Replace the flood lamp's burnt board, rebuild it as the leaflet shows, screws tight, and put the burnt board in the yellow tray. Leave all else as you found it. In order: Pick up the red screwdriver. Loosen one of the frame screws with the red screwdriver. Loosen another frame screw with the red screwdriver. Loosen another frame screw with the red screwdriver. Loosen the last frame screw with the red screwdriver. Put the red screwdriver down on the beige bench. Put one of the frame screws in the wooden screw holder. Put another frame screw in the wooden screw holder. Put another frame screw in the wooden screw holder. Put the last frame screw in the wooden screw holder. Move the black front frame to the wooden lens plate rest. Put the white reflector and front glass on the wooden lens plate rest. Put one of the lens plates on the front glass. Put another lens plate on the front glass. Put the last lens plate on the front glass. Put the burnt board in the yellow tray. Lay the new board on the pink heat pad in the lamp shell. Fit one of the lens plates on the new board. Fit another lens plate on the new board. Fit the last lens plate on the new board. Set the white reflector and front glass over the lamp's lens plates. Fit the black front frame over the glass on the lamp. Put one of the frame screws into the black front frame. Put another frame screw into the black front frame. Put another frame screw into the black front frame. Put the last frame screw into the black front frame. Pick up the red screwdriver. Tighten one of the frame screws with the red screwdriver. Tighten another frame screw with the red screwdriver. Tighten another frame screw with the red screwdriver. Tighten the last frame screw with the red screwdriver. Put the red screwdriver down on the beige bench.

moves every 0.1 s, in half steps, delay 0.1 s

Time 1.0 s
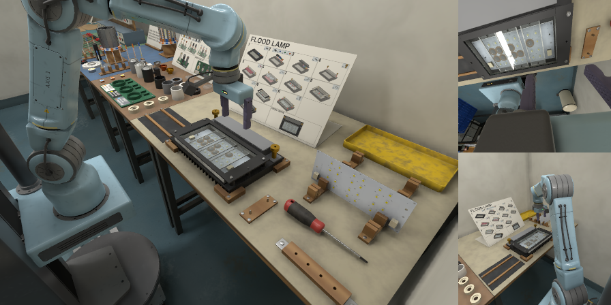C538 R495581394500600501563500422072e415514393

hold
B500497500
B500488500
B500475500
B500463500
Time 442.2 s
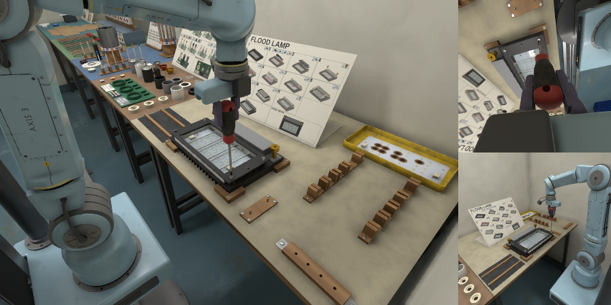C538 R498571372500600500424500435031e425506340

R485500499499402502500
R486500497500404500500
R488500493500404500500
R488500491500404500500
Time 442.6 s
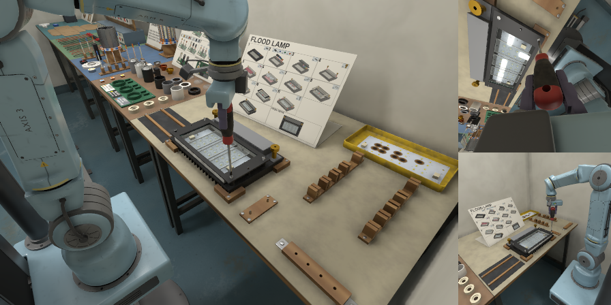C538 R495571372500600500489500401031e422506339

R491500490500404500500
R493498489500406500500
R494500487500406500500
R497500486500408500500
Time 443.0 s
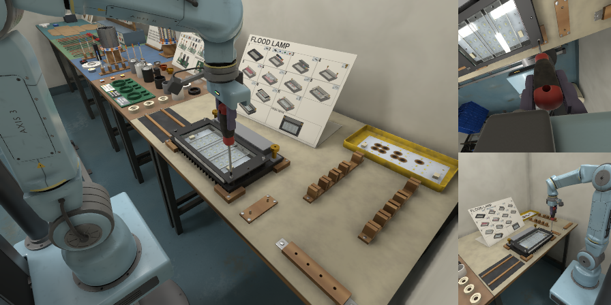C538 R493571370500600500558500419031e420506337

R499498485500408500500
R503498486500408500500
R505500487500408500500
R506502489500408500500
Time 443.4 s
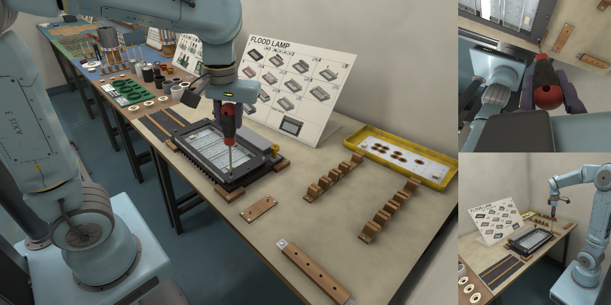C538 R493571367500600500597500476031e419506336

R509506488500406500500
R510510491500406500500
R506510496502458501500
R495504502500538500500
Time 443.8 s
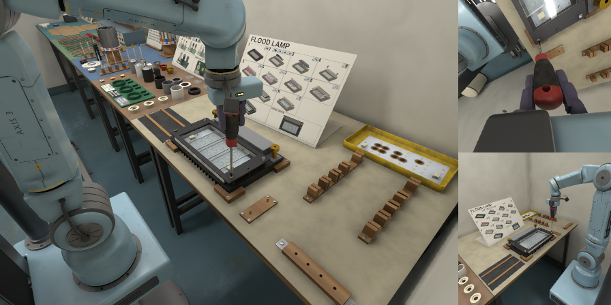C538 R494572364500600500589500546031e420506336

R490504509500582500500
R491504512500594500500
R493504512500596500500
R495504513500596500500
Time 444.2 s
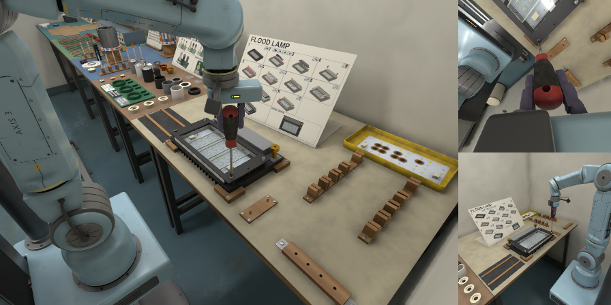C538 R493572366500600500600500502031e419506336

R499504515500596500500
R501504515500594500500
R503504514500596500500
R506504513501596498500
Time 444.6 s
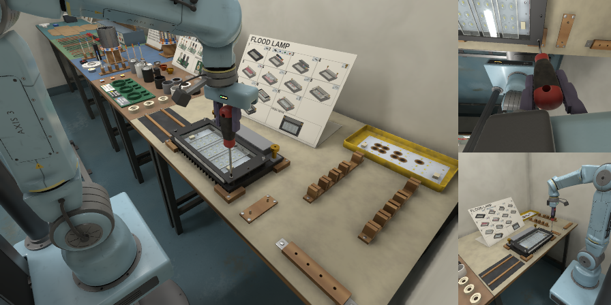C538 R492572369500600500577500436031e420506337

R509504512500596500500
R510504512500598500500
R512504509500598500500
R512504507501598498500
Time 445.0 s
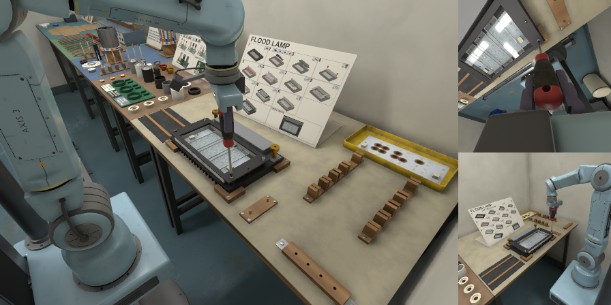C538 R494572371500600500515500401031e422506338

R516504504501598498500
R516504502500600500500
R516504497500602500500
R515504495501602498500
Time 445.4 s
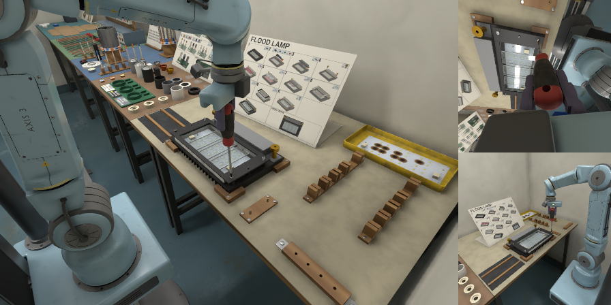C538 R497572372499600500444500417031e425506340

R514504492501604498500
R512504490500604500500
R511504487500602500500
R509504486500602500500
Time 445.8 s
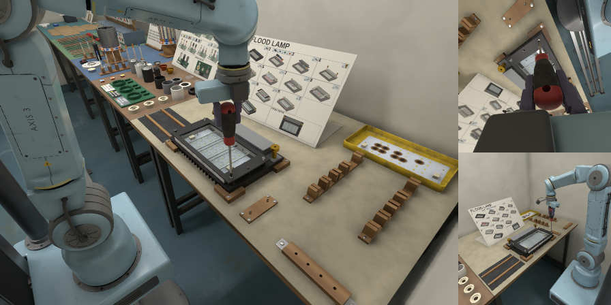C538 R500572371500600500402500480031e426506340

R505504487498604499500
R501504485498604499500
R497504484500604500500
R495504483500604500500
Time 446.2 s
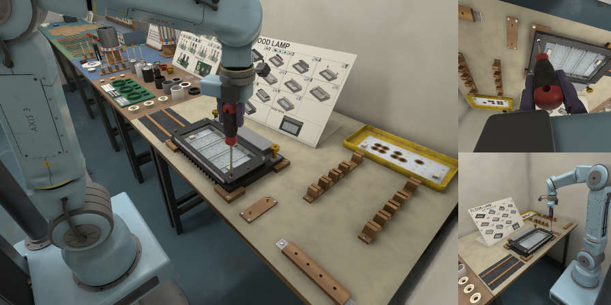C538 R501572368500600500415500553031e427506340

R495504490498582499500
R498504495498544499500
hold
hold
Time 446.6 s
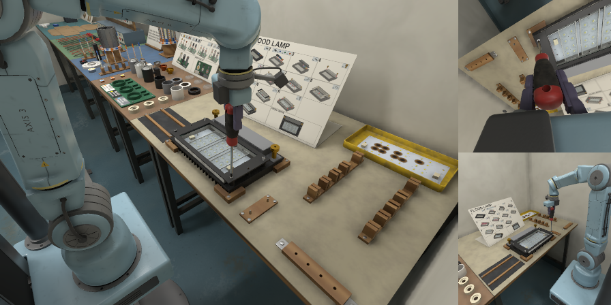C538 R500572366500600500457500590031e425506339

R502498505500460500500
R505492510500420500500
R503490514500404500500
R501494515500402500500
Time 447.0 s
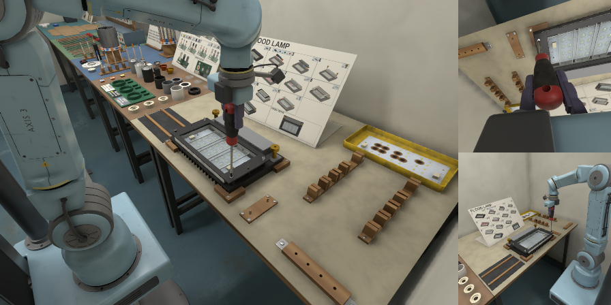C538 R501571367500600500433500574031e426506340

R498498516500400500500
R494500515500400500500
R493500512500400500500
R491500512500400500500
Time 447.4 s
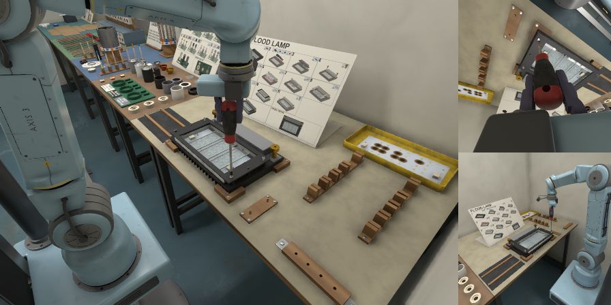C538 R500571370500600501400500507031e426506340

R490500511500398500500
R486500508498400499500
R486500503497400501500
R485498501499400502500
